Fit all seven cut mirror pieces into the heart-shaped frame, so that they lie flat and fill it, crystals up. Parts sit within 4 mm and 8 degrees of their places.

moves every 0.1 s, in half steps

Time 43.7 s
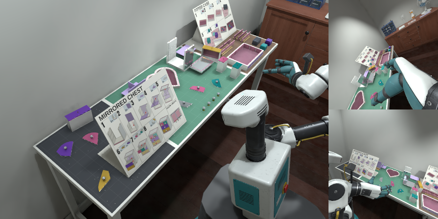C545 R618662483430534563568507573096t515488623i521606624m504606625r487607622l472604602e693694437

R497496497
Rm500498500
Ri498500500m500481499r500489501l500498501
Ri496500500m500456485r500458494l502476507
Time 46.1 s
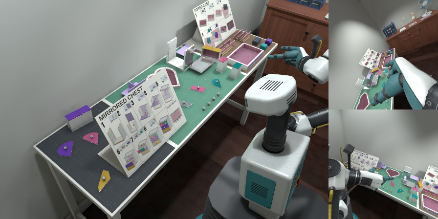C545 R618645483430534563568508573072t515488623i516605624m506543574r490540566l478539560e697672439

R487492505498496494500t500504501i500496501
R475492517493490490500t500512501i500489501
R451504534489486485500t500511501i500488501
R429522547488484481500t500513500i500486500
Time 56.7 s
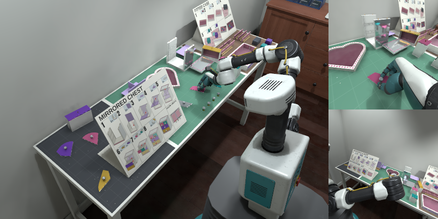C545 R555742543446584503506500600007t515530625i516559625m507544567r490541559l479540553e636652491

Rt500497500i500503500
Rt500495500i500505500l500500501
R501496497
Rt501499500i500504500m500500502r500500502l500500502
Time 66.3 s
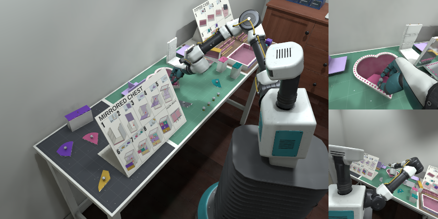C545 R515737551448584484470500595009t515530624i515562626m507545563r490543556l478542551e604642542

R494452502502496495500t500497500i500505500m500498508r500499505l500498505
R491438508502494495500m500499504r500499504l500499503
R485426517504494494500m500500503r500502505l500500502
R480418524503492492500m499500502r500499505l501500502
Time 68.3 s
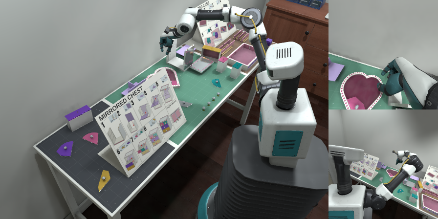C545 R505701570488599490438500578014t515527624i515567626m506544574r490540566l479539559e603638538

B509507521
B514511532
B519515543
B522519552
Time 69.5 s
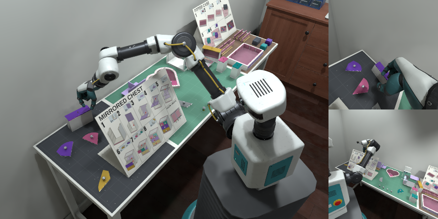C545 R422702457495599486407500536014t515527624i515567626m506544574r490540566l479539559e523638480

B528525568
B525522561
B522519553
B518515544
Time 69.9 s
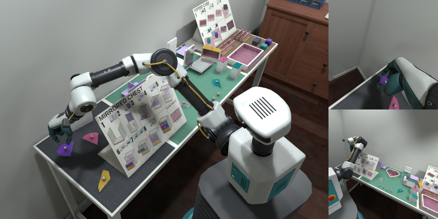C545 R408701404498599485401500516014t515527624i515567626m506544574r490540566l479539559e503638451

B514511533
B510508523
B505504512
hold
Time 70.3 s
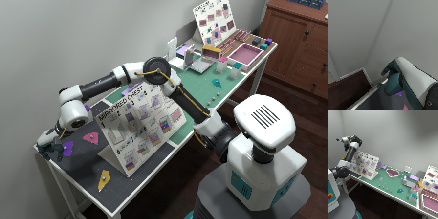C545 R406701388498599485401500510014t515527624i515567626m506544574r490540566l479539559e497639438

hold
hold
hold
R503498497
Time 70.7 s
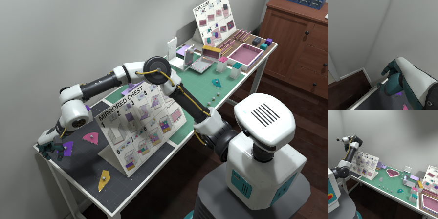C545 R406702389498599484401500510014t515527624i515567626m506544574r490540566l479539559e497638438

R508500499504496500500
R518508501509490501500
R534522503515484500500
R548536506517480499500
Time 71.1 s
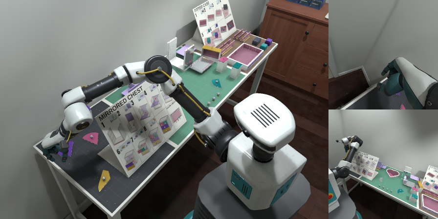C545 R409704390499600490400500504014t515527624i515567626m506544574r490540566l479539559e498638439

R559546506522478500500
R565548505524476501500
R566548502527476502500
R564546503525476502500
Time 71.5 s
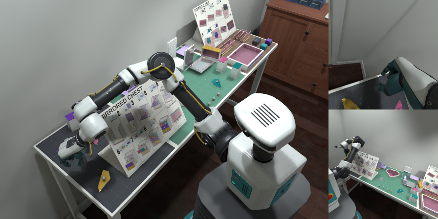C545 R421715391499600506401500488014t515527624i515567626m506544574r490540566l479539559e500638443

R564544503526476504500
R566546502524476505500
R568550502525474507500
R569554503523474508500
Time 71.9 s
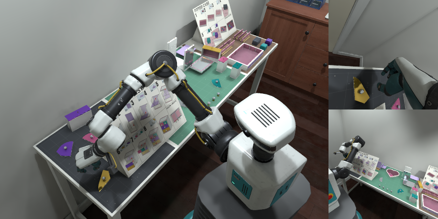C545 R435726393491597524405499468014t515527624i515567626m506544574r490540566l479539559e502637444

R562550504520476507500
R553544502515480505500
R535528500512486503500
R520516500508490503500
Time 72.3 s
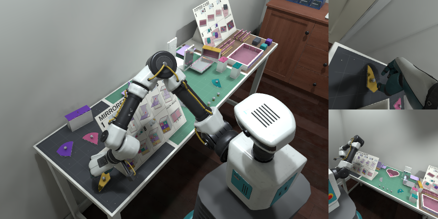C545 R443734394484593533410500456014t515527624i515567626m506544574r490540566l479539559e501636442

hold
hold
R504496498
R504496498
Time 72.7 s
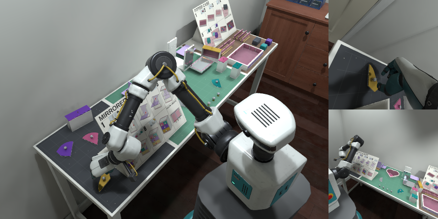C545 R444735394483593533411500455014t515527624i515567626m506544574r490540566l479539559e501636442

hold
R504502500t500503499i500496499
R506512504503500501500t501508499i501491498m500500498r500500498l500500499
R508522503t500503499i500496499m499500500r500500499l501500500
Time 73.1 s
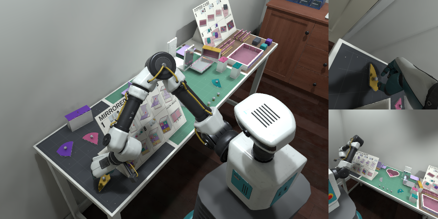C545 R444737394483593534411500455006t515532623i516562624m506544573r490540565l479539559e501636441

R507526501t501507499i501493499m500500498r500500498l500500499
R504522498t500499500i500501500m500500501r500500501l500500501
R502516499t500504499i500496499m500500499r500500499l500500499
R502508499t499495501i498505501m500500502r500500501l500500501
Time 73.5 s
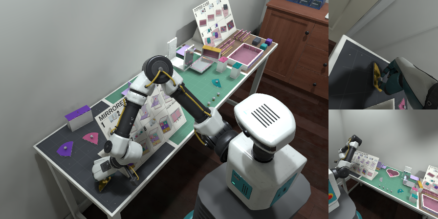C545 R445741394483592534411500455004t516533623i516560624m506544573r490540565l479539559e498637437

Ri499505501m500500501
Rt499495502
Rt500496501i499504501
Ri499503501
Rt501505500i500497500
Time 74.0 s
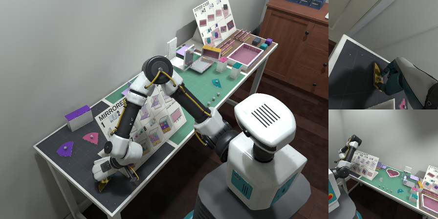C545 R445742394483592534411500455011t514529624i515565625m506544574r490540566l478539560e498637436

R503498501i501495500
Ri501494500
R501498502t501505500i500499500
Rt501505500
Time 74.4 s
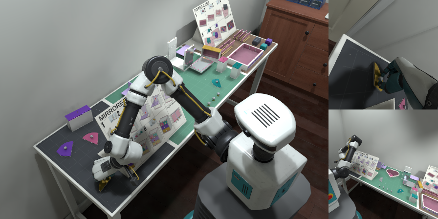C545 R445742394483592534411500455005t514533625i515562626m506544574r490540566l478539560e498637437

Rt501505500
Rt501505498i501492498
Rt502510496i502486496m500500497r500500497l501500497
Rt502515494i503481494
